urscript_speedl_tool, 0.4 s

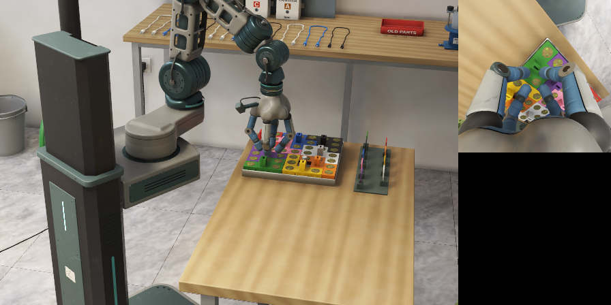R 117 851 1819, 0 100 2, 26 -2 97, 31, tips 0 -25 157, 25 0 158, 0 25 157, -24 0 157. Base. Camera 1740, 0 43 90, 100 -1 0

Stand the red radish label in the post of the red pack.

speedl(in_tool([-0.184, 0.126, -0.004, 0.01, 0.00, 0.46]), a=5)
rq_move(207)
set_thumb([0.000, 0.000, 0.000])
set_index([0.000, 0.000, 0.000])
set_middle([0.000, 0.000, 0.000])
set_ring([0.000, 0.000, 0.000])
set_base([0.000, 0.000, 0.000])
